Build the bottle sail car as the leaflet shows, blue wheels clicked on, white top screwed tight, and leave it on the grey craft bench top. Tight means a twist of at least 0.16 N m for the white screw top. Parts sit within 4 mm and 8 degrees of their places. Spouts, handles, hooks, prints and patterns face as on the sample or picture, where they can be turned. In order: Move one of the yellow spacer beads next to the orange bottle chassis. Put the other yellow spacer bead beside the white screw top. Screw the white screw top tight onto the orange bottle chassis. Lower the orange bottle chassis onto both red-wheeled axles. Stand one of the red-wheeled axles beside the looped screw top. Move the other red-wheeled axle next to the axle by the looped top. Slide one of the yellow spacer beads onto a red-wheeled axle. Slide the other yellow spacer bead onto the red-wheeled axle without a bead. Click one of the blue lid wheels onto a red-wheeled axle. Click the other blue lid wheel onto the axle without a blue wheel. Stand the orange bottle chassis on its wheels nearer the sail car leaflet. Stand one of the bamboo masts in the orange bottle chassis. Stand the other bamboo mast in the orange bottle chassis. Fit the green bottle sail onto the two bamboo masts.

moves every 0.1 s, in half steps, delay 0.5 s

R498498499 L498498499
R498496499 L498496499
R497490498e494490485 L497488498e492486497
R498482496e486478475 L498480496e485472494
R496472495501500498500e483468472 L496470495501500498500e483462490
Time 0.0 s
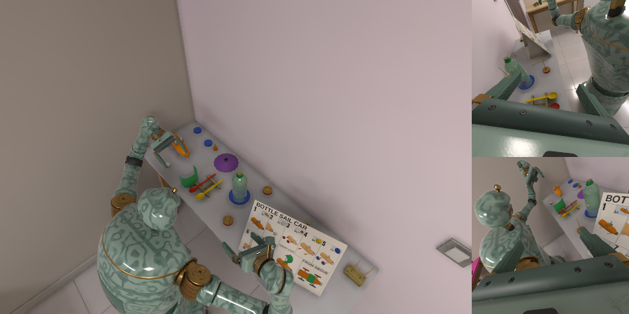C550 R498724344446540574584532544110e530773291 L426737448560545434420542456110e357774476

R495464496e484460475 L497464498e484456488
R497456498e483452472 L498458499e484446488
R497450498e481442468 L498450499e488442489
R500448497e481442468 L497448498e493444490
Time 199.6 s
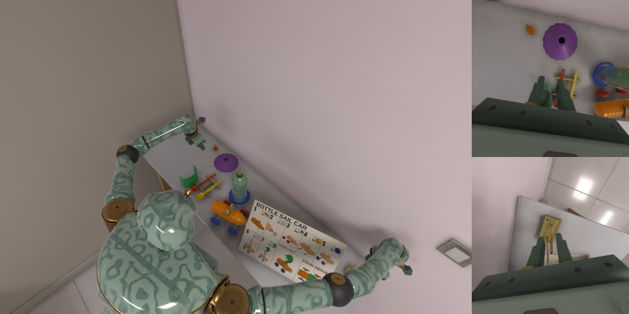C550 R633780334498600501472500404022e571711300 L452753483523596518563500422024e380712434

hold
hold
R499504499500500500478
hold
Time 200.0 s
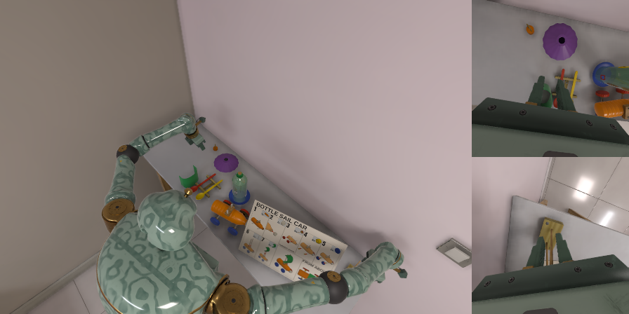C550 R632788334498600501472500404022e570716303 L452753483523596518563500422024e380712434

hold
hold
hold
hold
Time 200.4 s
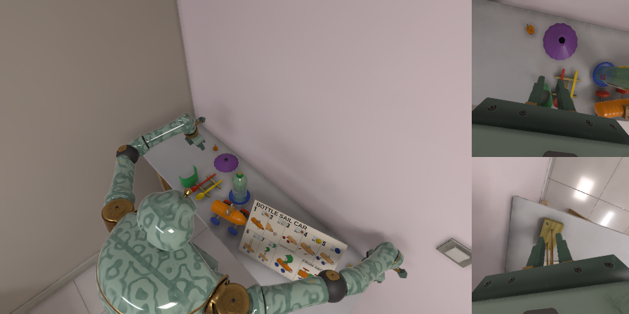C550 R633788334499600501472501404022e569717304 L452753483523596518563500422024e380712434

R499498504
R499488504
R499468504
R496446502
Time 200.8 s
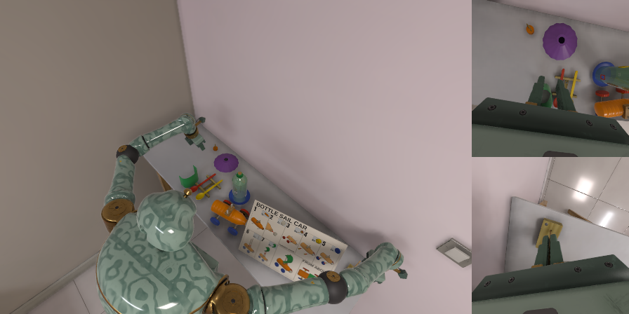C550 R632788333499600500472500404003e570716303 L452753483523596518563500422024e380712434

R487426496503498497500
R478412485501496496500
R467400477503494494500
R455394475504494493500e494442398
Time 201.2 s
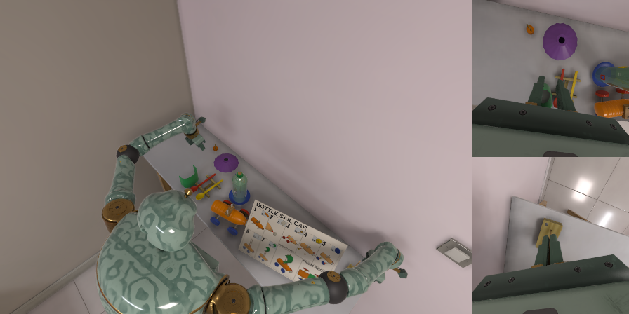C550 R633787333499600500472499404003e570716302 L452753483522596518563500422024e380712434

R444392478504492490500
R434394482502488489500
R425400493502484489500
R417406504504482487500
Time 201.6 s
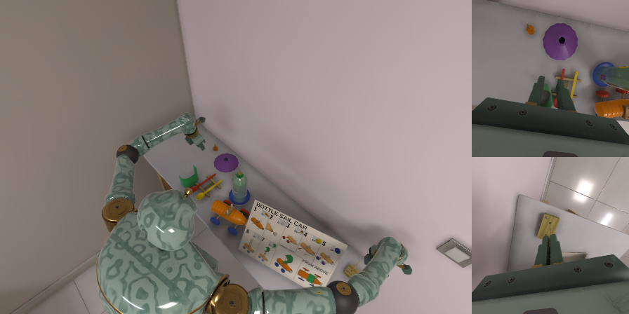C550 R630773333501600501474501404003e572706290 L452753483523596518563500422024e379712434

R409414516504478487500
R405422523504476487500
R398434533504476487500
R393446542505474488500
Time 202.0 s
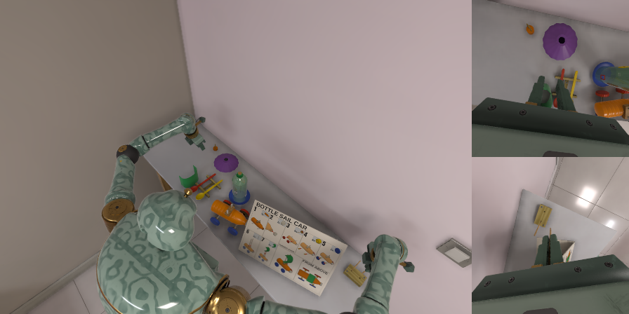C550 R619751328509599504480506402003e569697269 L452753483523596518563500422024e380712434

R389456552504472490500
R387466556504470493500e502462524
R385476562505470494500
R386484563506470497500
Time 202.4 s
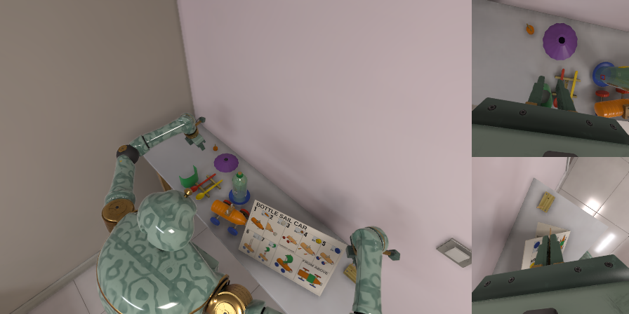C550 R601733331519598510496510401003e566696259 L452753483523596518563500422024e380712434

R385496565503468500500
R384504569504468501500
R384510569503470503500
R384516569502470504500
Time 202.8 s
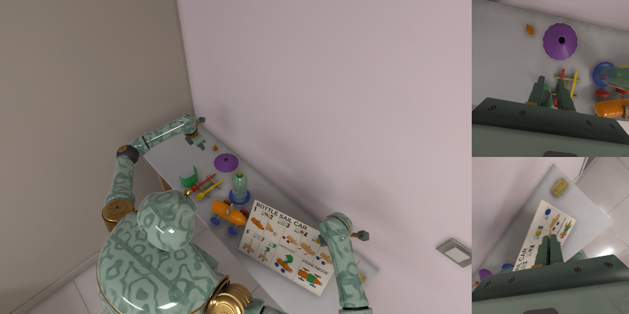C550 R578723341525595517516513402003e566691262 L452753483522596518563500422024e380712434

R386522569499470504500e491464601
R388528570497470506500
R388532570495470506500
R389538569495470506500
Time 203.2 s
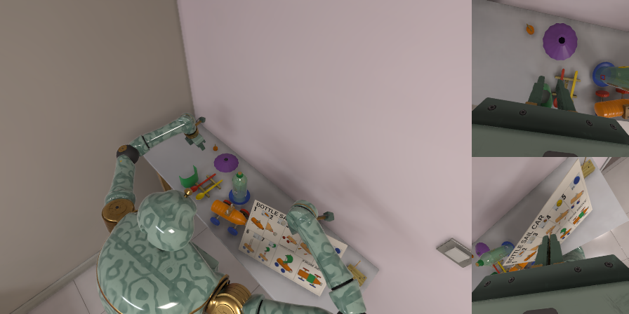C550 R554722354523594525538515409003e567682274 L452753483522596518563500422024e380712434

R391542568492472506500
R393546567487472505500
R399550567486472503500
R407554564485474502500
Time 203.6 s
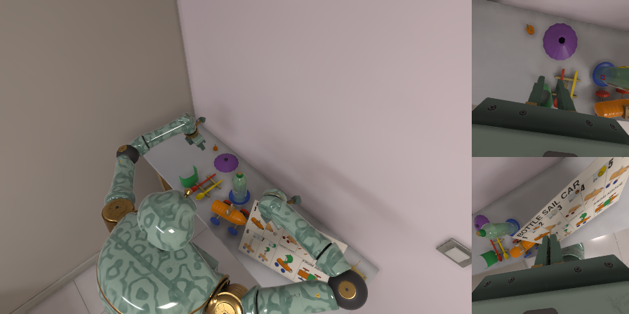C550 R530726369515595528556515418003e565675295 L452753483522596518563500422024e380712434

R421558558485478502500
R437558553486482500500
R453554544486486500500
R469546534489490500500
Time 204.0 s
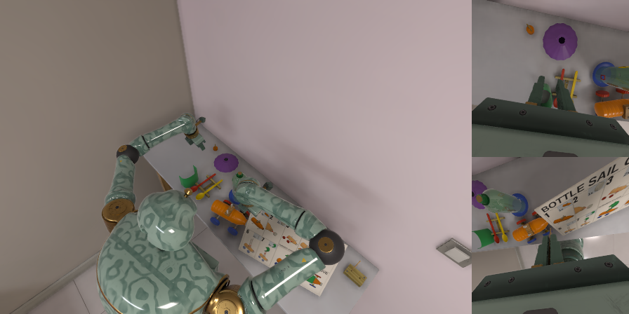C550 R511734381507597524569512429003e557675321 L452753483522596518563500422024e380712434

R481534523493494499500
R489522515496496499500
R495510506
hold
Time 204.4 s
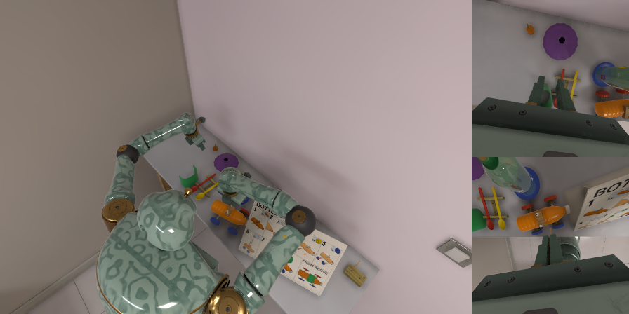C550 R491747396503599511581504442003e544682342 L452753483522596518563500422024e380712434

hold
hold
R499502499
hold
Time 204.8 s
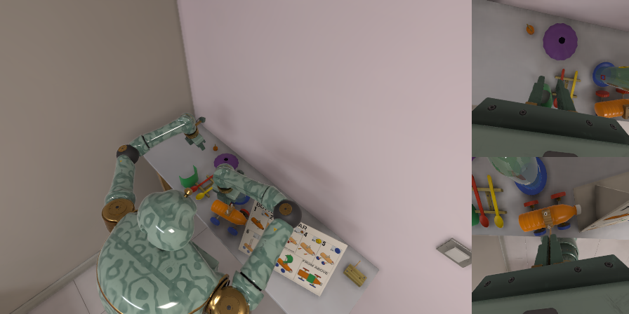C550 R487754401503600505584500446003e538688350 L452753483522596518563500422024e380712434

R499504499
R497506497499500501500
R497508497e499502501
R499508499e499502501
R497506500e501500499
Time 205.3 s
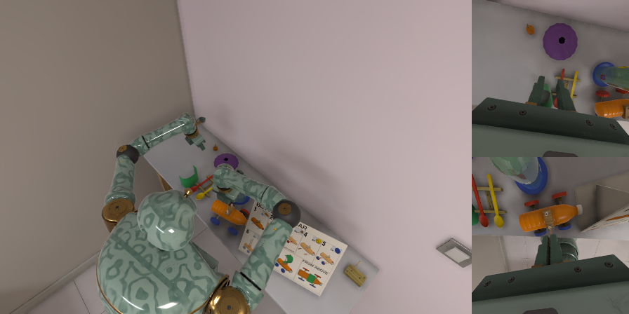C550 R486755401503600505584500446003e537689350 L452753483523596518563500422024e380712434

R499506499
R499506499
R499506499
R500506500
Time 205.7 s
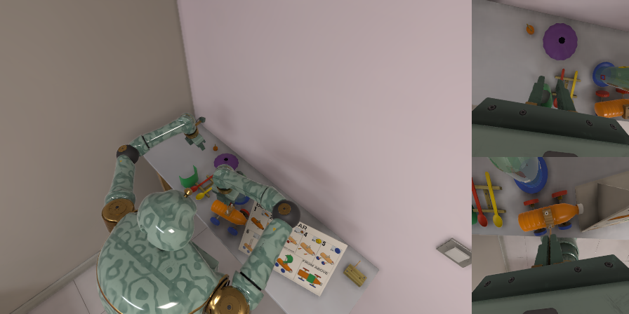C550 R486757401502600504584500446003e537689350 L452753483523596518563500422024e380712434

hold
hold
hold
R500504497
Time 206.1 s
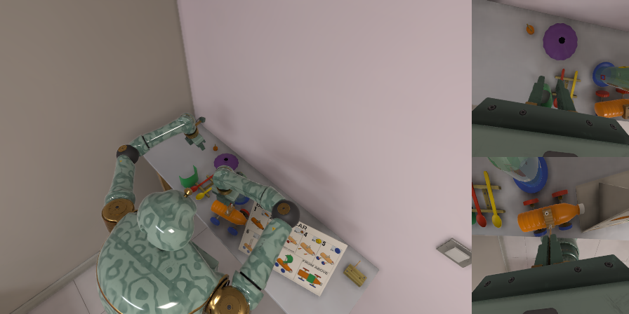C550 R486758401502600504584500446003e537690351 L452753483523596518563500422024e380712434

R500510497
R499514499
R499518499
R499520499
R500520497
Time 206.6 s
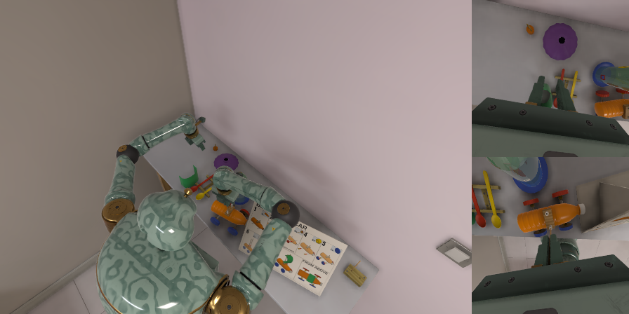C550 R486759401502600504584500446003e537690351 L452753483523596518563500422024e380712434

R500518497
R500518497
R499518499
R499518499
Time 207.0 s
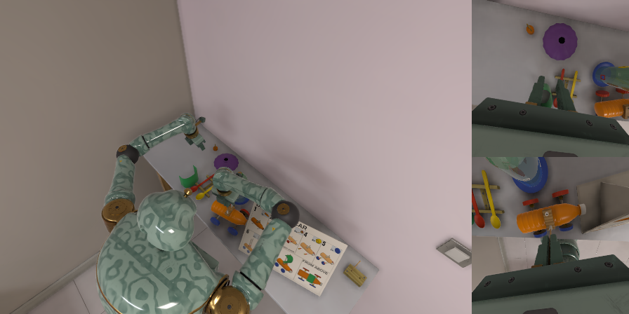C550 R486761401503600504584500446003e537692351 L452753483523596518563500422024e380712434

R500522497
R501526499
R501532499
R501536499
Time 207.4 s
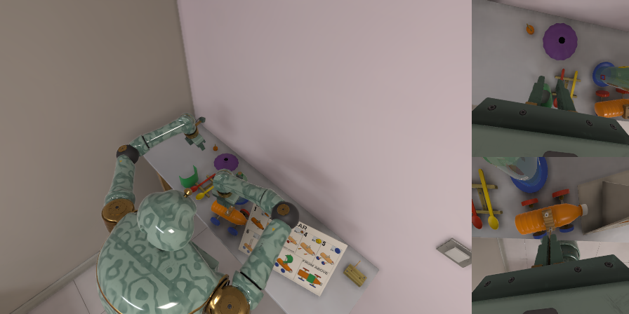C550 R486764401503600505584500446003e537694351 L452753483523596518563500422024e380712434

R501540499
R503544497
hold
R503540497
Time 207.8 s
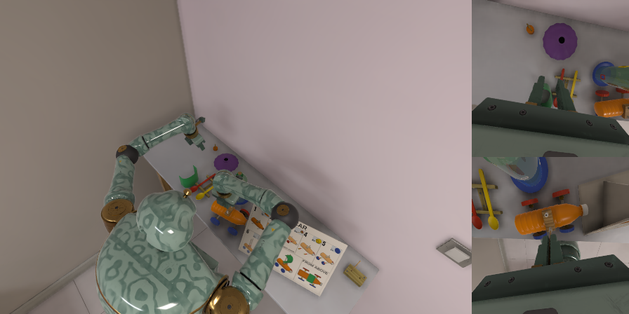C550 R486764401503600505584501446003e537694351 L452752483523596519563500422024e380712434

R503528497
R503516497
R501510499
R500504497
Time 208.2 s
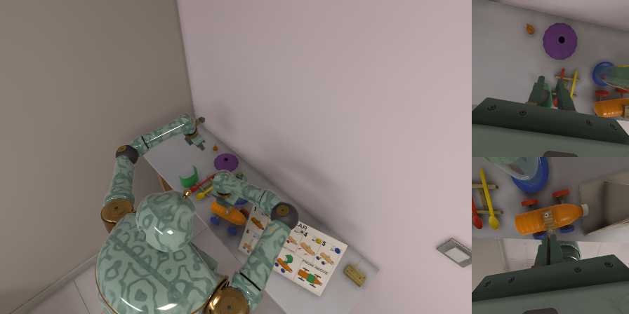C550 R485764401503600506584501446003e537694351 L452752483523596519563500422024e380712434

R500502497
hold
hold
R499504499499500501517
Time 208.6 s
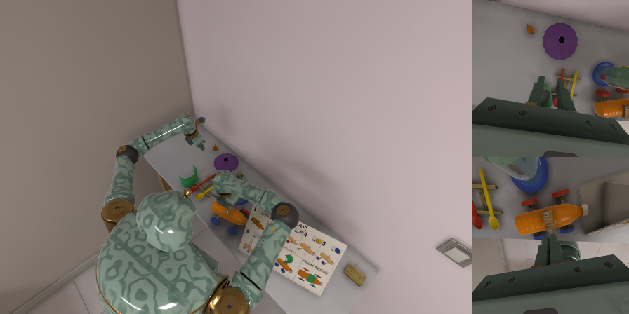C550 R486764401503600505584501446003e537694351 L452753483523596518563500422024e380712434

hold
hold
hold
hold
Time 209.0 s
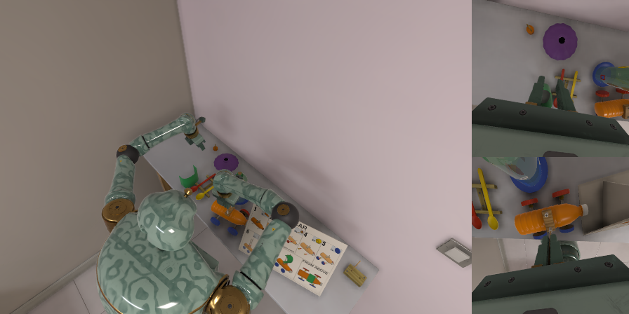C550 R486764401502600505584500446003e537694351 L452753483523596518563500422024e380712434

hold
hold
hold
R501502499
R501496499
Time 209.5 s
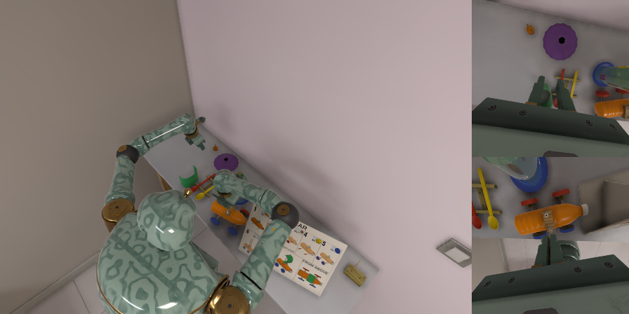C550 R486764401502600504584501446003e537694351 L452753483523596518563500422024e380712434

R500484500
R500462500
R500442497501500499500
R500424497
R501414499
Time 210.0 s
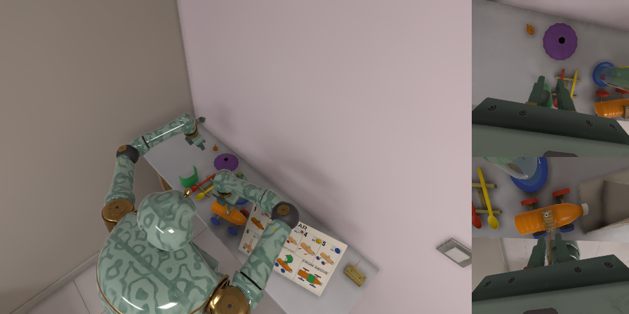C550 R486764401502600504584501446020e537694351 L452753483523596518563500422024e380712434

R508414497503502500500
R517422494506506500500
R539440484510512501500
R561458475517520502500e552470439
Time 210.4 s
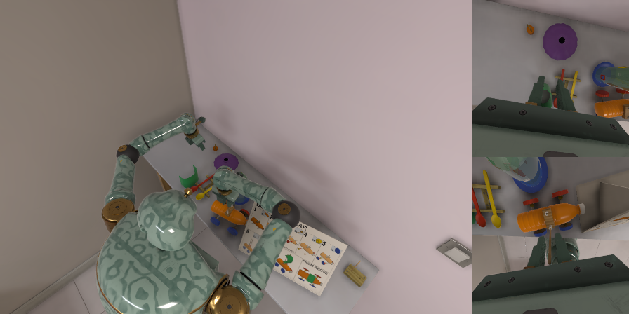C550 R486757401502600504584500446020e537690350 L452753483523596518563500422024e380712434

R585476462523530502500e571478415
R602488453525538499500
R608492445523542499500
R611492439521546501500
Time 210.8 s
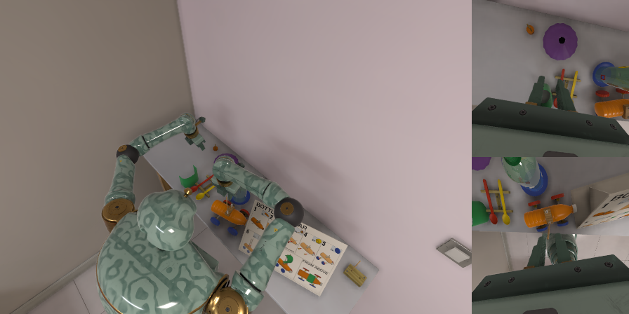C550 R487739400503600507584502445020e538679346 L452753483523596518563500422024e380712434

R611488437517546499500
R611486434514548500500
R611484434510548501500
R611484434507548501500
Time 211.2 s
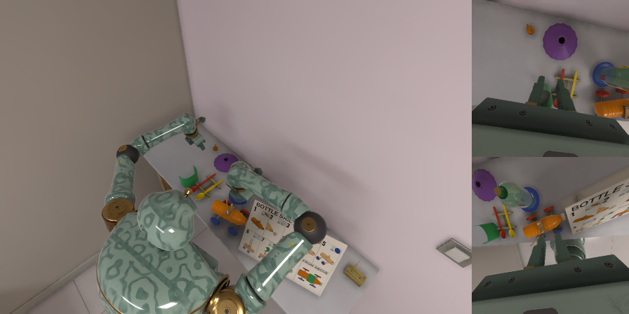C550 R501733395504598519573511433020e552674329 L452753483523596518563500422024e380712434

R612484435504546501500
R612484435501546501500
R614486437500546503500
R614488439499544504500
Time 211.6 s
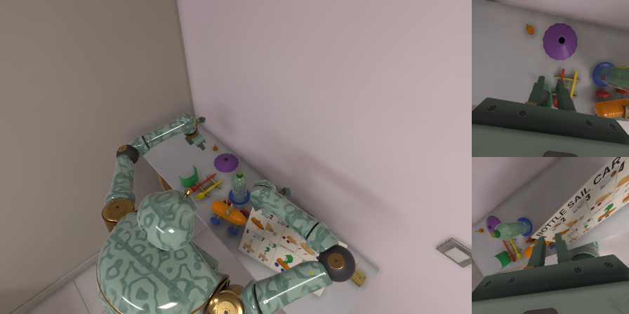C550 R528731380513594532544524413020e564676304 L452753483523596518563500422024e380712434

R615494441496544507500e497518448
R617498442495544509500e496514461
R615504444493544510500
R616512446493542510500
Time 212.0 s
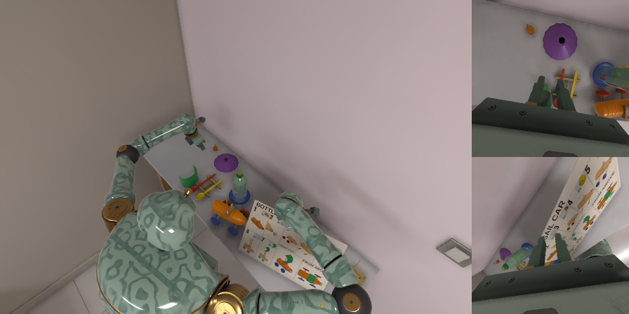C550 R552727367522593531512529405020e568681283 L452753483523596518563500422024e380712434

R613524452493540513500
R610536455493538516500
R603550462492536517500
R594560470492534517500
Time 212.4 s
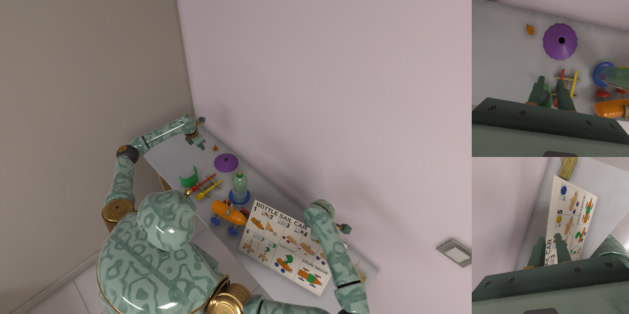C550 R576726354525594522480528406020e567686271 L452753483523596518563500422024e380712434

R577564479492528514500
R560568488493522513500e509508549
R544570494495516512500
R533570500495512509500
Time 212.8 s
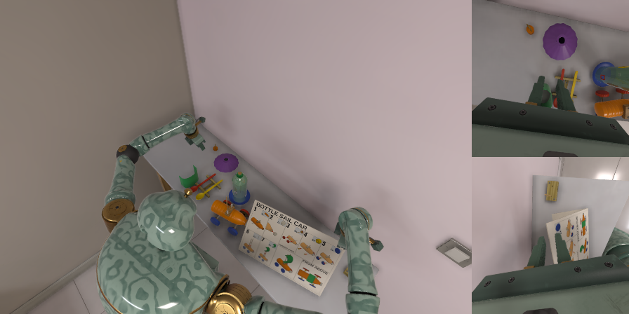C550 R596729345521597513454521414020e568689269 L452753483523596518563500422024e380712434

R524566503496508507500
R520558505497506506500
R514542505499504504500
R509526503500504503500
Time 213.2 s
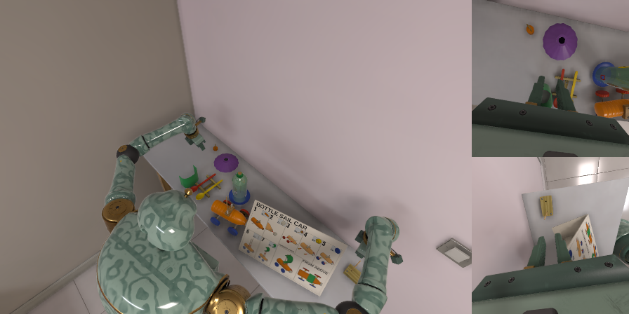C550 R616744339508600504432508427020e570692278 L452753483523596518563500422024e380712434

R504512501
R500504500
hold
hold
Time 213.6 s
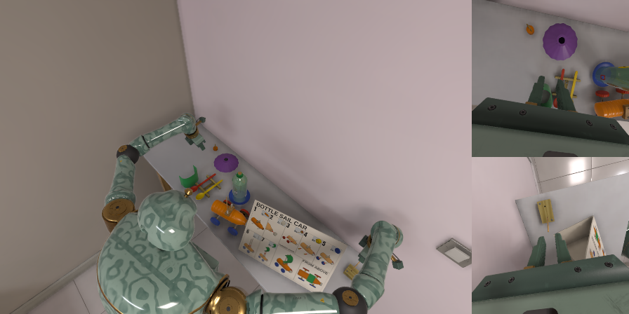C550 R622758340502600500427501432020e571697287 L452753483523596518563500422024e380712435

R500504500500500497500
R500510500500500494500
R497518500501500493500
R497526500503498491500
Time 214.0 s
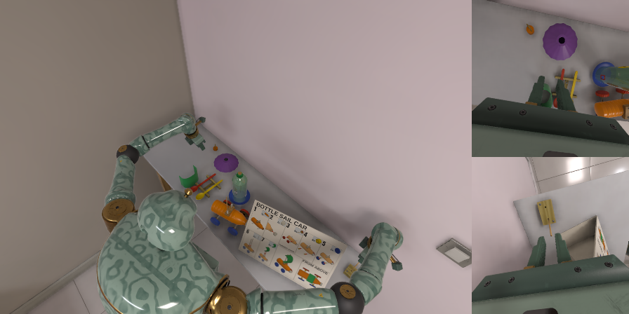C550 R623762340500600500426500433020e571699290 L452753483523596518563500422024e380712434

R500540500501498493500
R503554500501500496500
R504562501e500518514
R504566501
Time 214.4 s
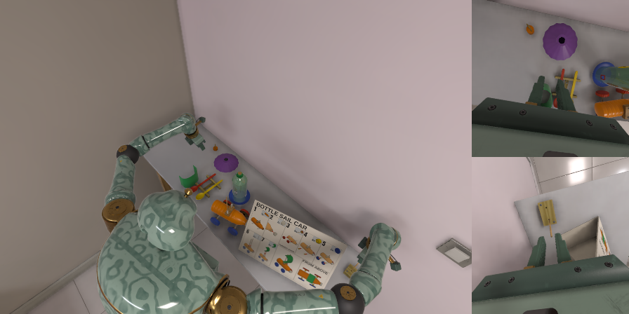C550 R623764341503600500426502433020e571699289 L452753483523596518563500422024e380712435

R503560500
R503554500
R503538500
R501524499
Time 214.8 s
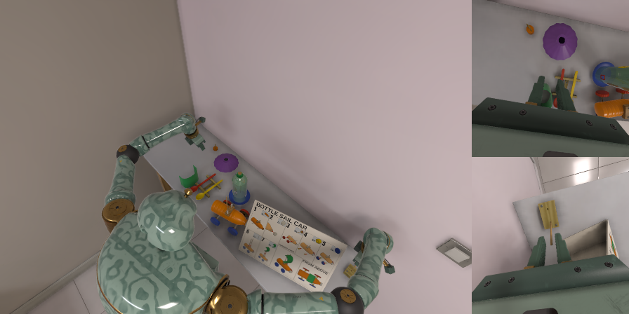C550 R623773341507600501426506433020e572702288 L452753483523596518563500422024e380712435

R500512500
R500506500
R500508500500500500480
hold
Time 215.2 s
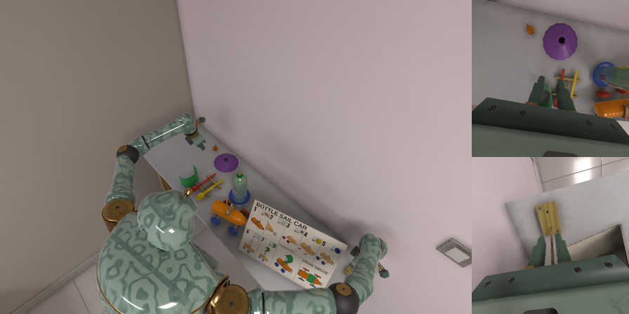C550 R624785341507600501426506433020e572707292 L452753483522596518563500422024e380712434

hold
hold
hold
hold
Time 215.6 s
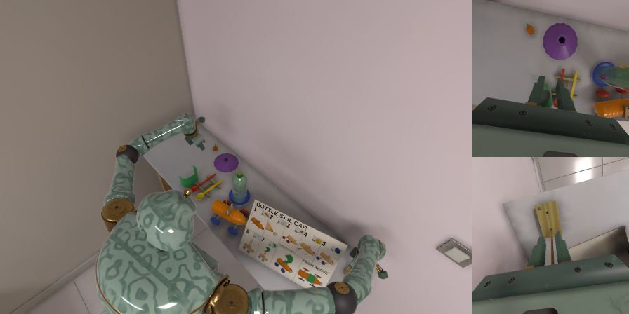C550 R624788341507600502426506433020e572709293 L452753483523596518563500422024e380712434

R503500500
R503490500
R503470500
R504450501501498496500
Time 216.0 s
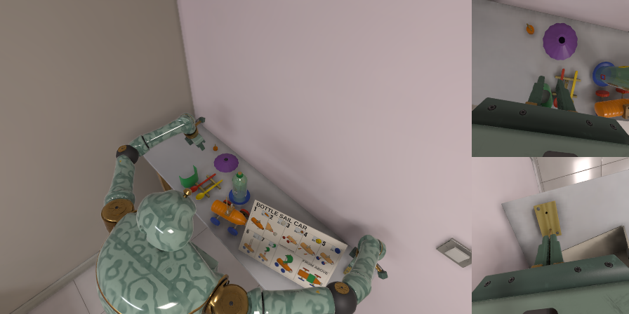C550 R624788341506600501426505433003e572709293 L452753483523596518563500422024e380712434

R518434501503496491500
R535426500504494490500
R544426506505490488500
R539426517505486486500e497470506
R512428534505480480500
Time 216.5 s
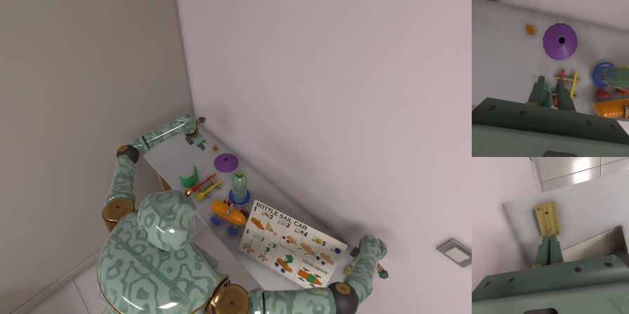C550 R624786341506600501426505433003e572708292 L452753483522596518563500422024e380712434

R479430549506474479500
R446440561506472481500
R423448571507472484500
R408458573505474488500
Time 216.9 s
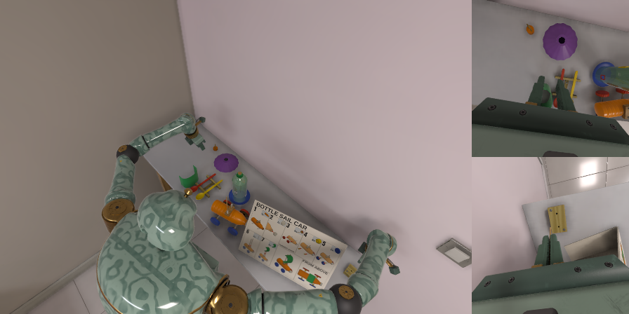C550 R631771341512599504430512430003e572703290 L452753483523596518563500422024e380712434

R399466573505474491500e496478502
R396470573505476494500e495474514
R395472572504476496500
R394478570503474497500
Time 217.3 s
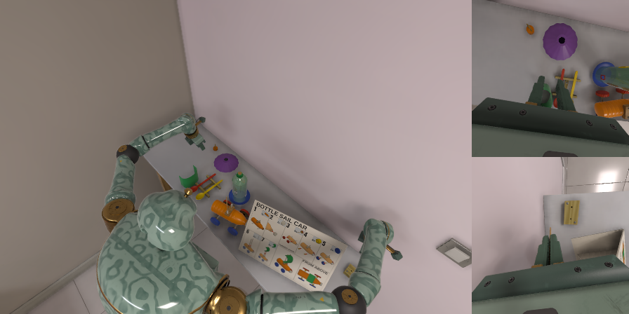C550 R629758349524596510443523421003e571696286 L452753483523596518563500422024e380712434

R394478570501474499500
R392480572500474500500
R392480569501474501500e486470558
R392482569500472503500e482470563
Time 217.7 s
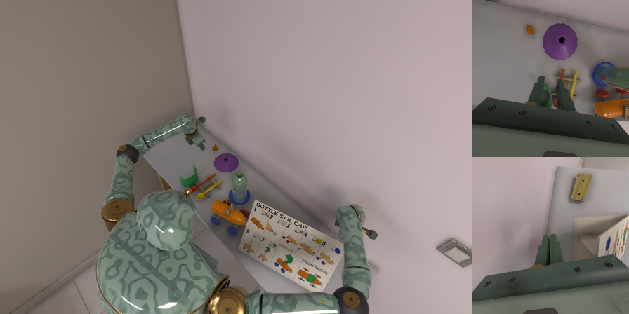C550 R607749367530593520464531412003e570691286 L452752483523596518563500422024e380712434

R392482569499472501500
R391486568497472503500
R388486565496470504500
R386490561492468506500
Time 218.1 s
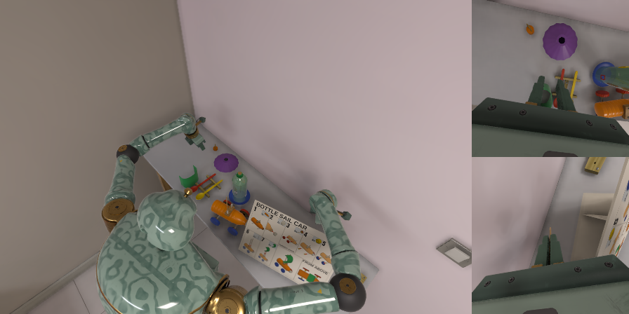C550 R585744381528592527481532407003e569687294 L452753483522596518563500422024e380712434

R386494558487468505500
R384500551486468506500
R380508544485466505500e448496580
R382516532482468505500e442498577
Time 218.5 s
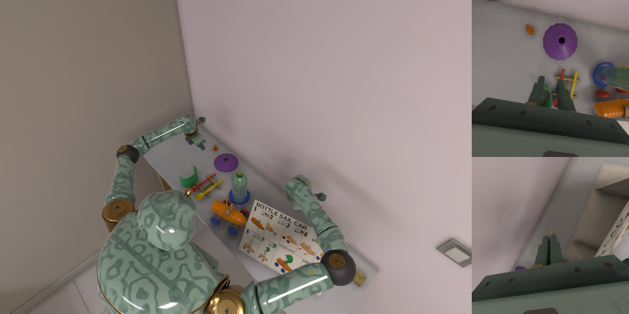C550 R561741396521593531500531405003e565682309 L452753483523596518563500422024e380712435

R385520521480470506500
R393528509480476506500
R405532499482482505500
R416534490485486502500
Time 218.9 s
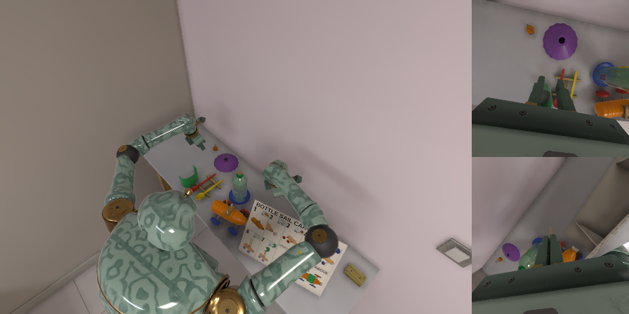C550 R537740408511596526522523405003e556680326 L452753483522596518563500422024e380712435

R426536483487490502500
R440532482490492502500
R449528485492494503500
R464520489
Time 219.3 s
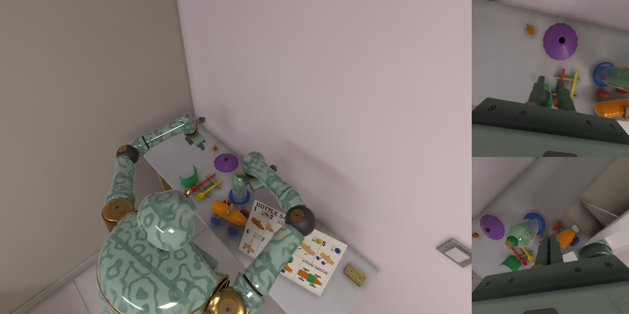C550 R512744413503599513541511410003e544681342 L452753483522596518563500422024e380712434

R477512492497498500500
R488504495
hold
hold
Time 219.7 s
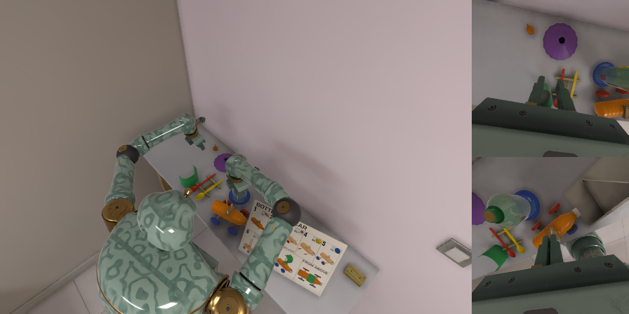C550 R496752411501600503549503413003e536685350 L452753483523596518563500422024e380712434

hold
R500500500
R500502500
R500504500499500501500
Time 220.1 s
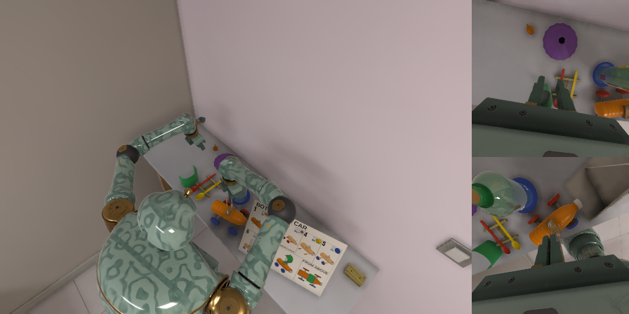C550 R491755409500600501550500414003e533686352 L452753483523596518563500422024e380712434

R501506501
R501506501
R500506500
R500506500
R500506500
